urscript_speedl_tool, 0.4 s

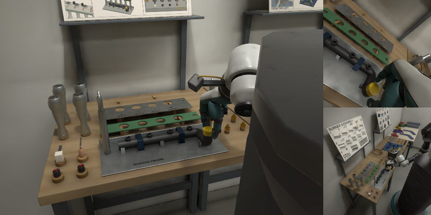R 122 326 535, 0 100 0, -27 0 96, 24, tips 15 19 124, 15 74 125, 7 43 74, -10 41 64, -22 39 59. Base. Camera 393, -1 44 90, 100 2 0

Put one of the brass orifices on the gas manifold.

speedl(in_tool([-0.007, -0.008, -0.039, 0.00, 0.00, 0.03]), a=5)
rq_move(203)
set_thumb([0.000, 0.011, -0.001])
set_index([-0.002, -0.010, -0.001])
set_middle([0.000, 0.000, 0.000])
set_ring([0.000, -0.003, 0.002])
set_little([0.000, 0.000, 0.000])
set_base([0.000, 0.000, 0.000])
